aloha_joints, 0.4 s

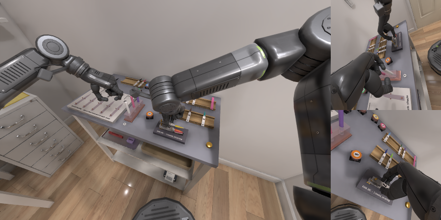R joints 129 21 -114 117 86 -83 121, 432 -73 72, -13 3 -99, 86 -49 -13, 11, tips 15 34 124, 23 60 126, 6 60 125, -10 41 63, -21 39 57. L joints 99 42 -75 80 121 -82 -53, 524 155 139, 0 -6 -100, 6 100 -6, 13, tips 17 -27 106, 18 -67 107, 7 -43 74, -9 -40 66, -21 -39 59. Torso joints 209. Base. Head -8 38. Camera 143 -11 446, 70 -11 -71, -14 -99 2
[1.727, 0.740, -1.305, 1.397, 2.111, -1.438, -0.932, 0.13, 0.017, -0.027, 0.106, 0.018, -0.067, 0.107, 0.007, -0.043, 0.074, -0.009, -0.040, 0.066, -0.021, -0.039, 0.059, 2.250, 0.361, -1.995, 2.046, 1.507, -1.454, 2.116, 0.11, 0.015, 0.034, 0.124, 0.023, 0.060, 0.126, 0.006, 0.060, 0.125, -0.010, 0.041, 0.063, -0.021, 0.039, 0.057, 0.209, 0.000, 0.000, 0.000, -0.140, 0.662]

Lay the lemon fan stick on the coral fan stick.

[1.727, 0.740, -1.305, 1.398, 2.111, -1.438, -0.932, 0.13, 0.017, -0.028, 0.106, 0.017, -0.066, 0.107, 0.007, -0.043, 0.074, -0.010, -0.040, 0.066, -0.021, -0.039, 0.059, 2.262, 0.296, -2.033, 2.114, 1.389, -1.492, 2.247, 0.08, 0.015, 0.036, 0.123, 0.023, 0.059, 0.125, 0.006, 0.058, 0.125, -0.010, 0.041, 0.062, -0.021, 0.039, 0.057, 0.209, 0.000, 0.000, 0.000, -0.139, 0.661]
